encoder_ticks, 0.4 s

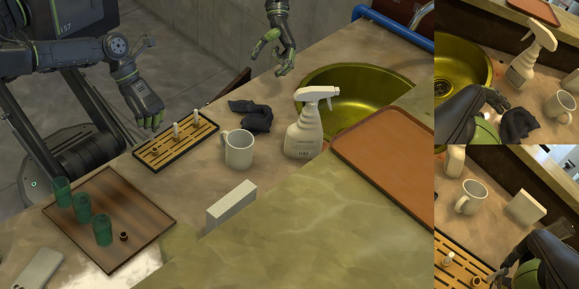R joints 112 32 -109 115 -114 70 -93, 483 -76 122, -1 0 -100, 100 4 -1, 1, tips 16 35 124, 16 56 126, 7 45 65, -10 42 57, -22 41 52. L joints 52 69 -43 93 101 -56 49, 533 302 142, 0 -81 -59, -94 -20 28, 64, tips 15 -7 124, 24 -86 125, 6 -86 125, -10 -40 66, -21 -39 60. Torso joints 259. Base. Camera 1336 -747 1153, -48 51 -71, 71 70 2
3319,2415,803,3356,752,2843,993,1,16,35,124,16,56,126,7,45,65,-10,42,57,-22,41,52,2642,2838,1555,3105,3203,1411,2609,64,15,-7,124,24,-86,125,6,-86,125,-10,-40,66,-21,-39,60,259,0,0,2048

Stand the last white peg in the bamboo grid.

3299,2403,795,3360,725,2840,1018,0,15,43,123,17,48,124,7,45,65,-10,42,57,-21,41,53,2642,2838,1555,3106,3203,1412,2610,64,15,-8,124,24,-86,125,6,-86,125,-10,-41,66,-21,-39,59,259,0,0,2048
